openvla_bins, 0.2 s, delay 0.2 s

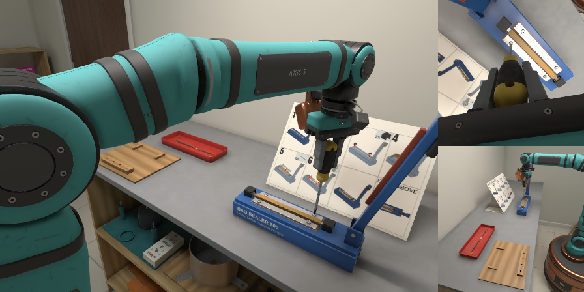R 249 39 632, -2 91 42, -94 12 -31, 33. Base. Camera 518, 2 -91 -42

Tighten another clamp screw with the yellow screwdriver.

128 130 129 128 114 121 53 128 128 128
